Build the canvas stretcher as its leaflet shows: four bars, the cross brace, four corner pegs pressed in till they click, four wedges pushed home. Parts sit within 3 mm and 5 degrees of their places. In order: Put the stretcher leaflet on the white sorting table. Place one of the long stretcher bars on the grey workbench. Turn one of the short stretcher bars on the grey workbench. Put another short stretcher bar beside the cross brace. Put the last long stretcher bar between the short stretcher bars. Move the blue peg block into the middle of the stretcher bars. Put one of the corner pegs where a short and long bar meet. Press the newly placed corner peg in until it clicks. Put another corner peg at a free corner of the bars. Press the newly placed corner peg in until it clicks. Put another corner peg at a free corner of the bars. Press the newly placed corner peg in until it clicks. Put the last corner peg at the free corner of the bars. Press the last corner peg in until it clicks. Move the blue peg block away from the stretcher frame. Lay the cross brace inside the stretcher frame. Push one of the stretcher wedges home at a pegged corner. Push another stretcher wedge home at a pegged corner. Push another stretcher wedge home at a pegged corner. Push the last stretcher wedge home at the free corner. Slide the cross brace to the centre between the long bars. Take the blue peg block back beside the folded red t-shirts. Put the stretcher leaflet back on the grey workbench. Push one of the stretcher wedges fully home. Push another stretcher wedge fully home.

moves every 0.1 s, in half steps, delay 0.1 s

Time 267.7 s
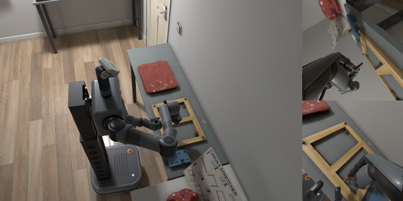C552 R539862483457588481579547539000t516536624i524550625m506544565r487542558e526780393 L523860483575516564435500576018t516477624i526430625m506456574r487460566e435861550

R492498554493522510500 L527508525
R495500537496516506500 L529506524
R498500519499508503500e505494524 L527506521
R498500505e502494508 L521504517
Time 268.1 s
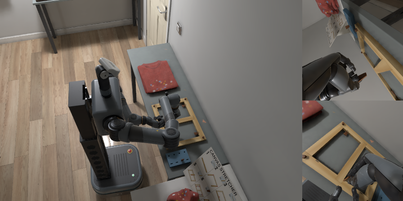C552 R537862494449584485581554523000t516536624i524550625m506544565r487542558e531782406 L529862489575516564435500576018t516477624i526430625m506456574r487460566e436860553

R500498500 L511502510
hold
R500500500500502500500
R500500500 L500500500
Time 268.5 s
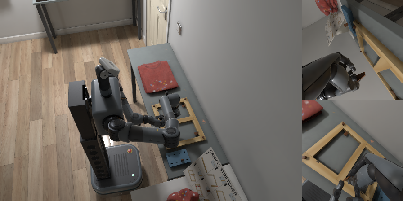C552 R537862494449584485581554523000t516536624i524550625m506544565r487542558e531781407 L531862491575516564435500576018t516477624i526430625m506456574r487460566e437858555

hold
hold
L502502499504494500500
L503502497509490500500
L503502497512486501500
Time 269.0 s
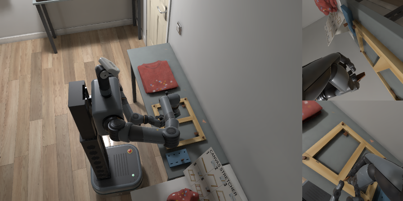C552 R537862494448584485581554523000t516536624i524550625m506544565r487542558e531781407 L531862491574516565434499575018t516477624i526430625m506456574r487460566e438859554

L504502498512486501500
L506502504506490499500
L508502507504494498500
L509502511
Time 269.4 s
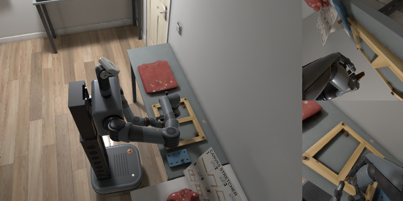C552 R537862494448584485581554523000t516536624i524550625m506544565r487542558e531781407 L532863491568511573427494568018t516477624i526430625m506456574r487460566e439861548

L509502511
L507502506
hold
L500500500
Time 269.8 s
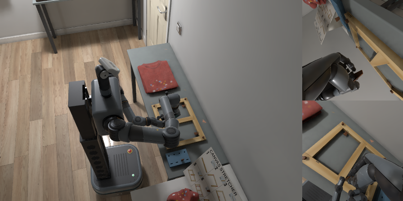C552 R537862494448584485581554523000t516536624i524550625m506544565r487542558e531781407 L534863493567510574426494567018t516477624i526430625m506456574r487460566e440861548

hold
Lt501496500i500503500
Lt500494500i499505500
hold
Lt500495500i500505500
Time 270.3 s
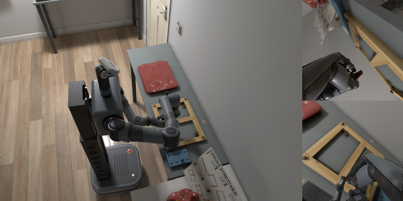C552 R537862494448584485581554523000t516536624i524550625m506544565r487542558e531781407 L534863493567510574427494568012t517473624i525433625m506456574r487460566e440861548

Lt500495500i499505500
Lt500495500i499505500
Lt500501500i499505500
Lt501497499i500502499
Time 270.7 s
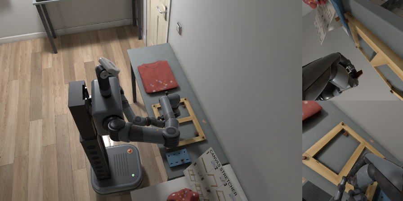C552 R537862494448584485581554523000t516537624i524550625m506544565r487542558e531781407 L534863493567510574427494568006t516470624i525438625m506456574r487460566e440861548

Lt501492498i500506498m500500499r500500499
Lt501488497i499508497m500500497r500500497
hold
Li499509497m500500497r500500497
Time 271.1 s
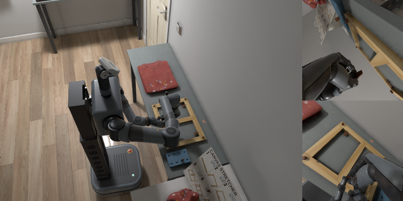C552 R537862494448584485581554523000t516537624i524550625m506544565r487542558e531781407 L534863493567510574427494568004t516469624i525439625m506456572r487460564e440861548

Lm500500497r500500497
Lm500500497r500500497
Lt502489497m500500497r500500497
Rt502506498i500498499 Li499509497m500500497r500500497
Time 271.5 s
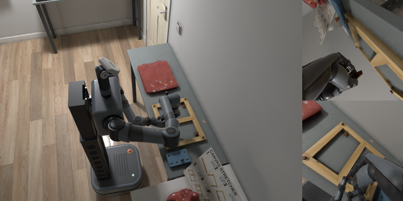C552 R537862494448584485581554523000t516537624i524550625m506544565r487542558e531781407 L534863493567510574427494568004t516469624i525439625m506456569r487460561e440861548

Rt501502499i500499500 Li499510497m500500497
Rt500499500i500501500 Lm500500497r500499498
Rt500499500i500502500 Lt503489497
Rt500498500i500502501
